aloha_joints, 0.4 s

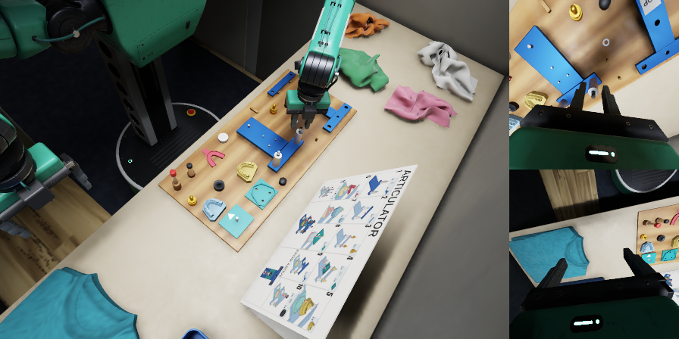R joints 7 107 6 110 111 -96 20, 429 -523 1085, 0 0 -100, 0 100 0, 110. L joints 91 25 -94 95 90 -86 22, 594 65 900, 0 1 -100, 73 68 1, 31. Torso joints 565. Base. Camera 805 -488 1612, -26 42 -87, 77 63 7
[1.596, 0.444, -1.648, 1.652, 1.579, -1.505, 0.385, 0.28, 0.127, 1.868, 0.098, 1.913, 1.929, -1.679, 0.357, 1.00, 0.565, 0.000, 0.000, 0.000]

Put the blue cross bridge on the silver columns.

[1.589, 0.648, -1.662, 1.932, 1.548, -1.493, 0.187, 0.28, 0.129, 1.863, 0.092, 1.916, 1.922, -1.676, 0.358, 1.00, 0.568, 0.000, 0.000, -0.001]
